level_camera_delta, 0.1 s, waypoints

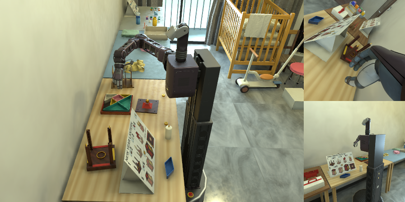R -185 898 1382, -1 100 0, -7 0 -100, 22, tips 13 22 105, 20 56 105, 5 56 105, -8 34 56, -18 33 50. Base. Camera 1226, 1 59 81, 100 -2 0

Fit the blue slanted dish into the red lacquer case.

R501500500500500500499t500500500i499500500m501499499r500500500l500499500 B468509628
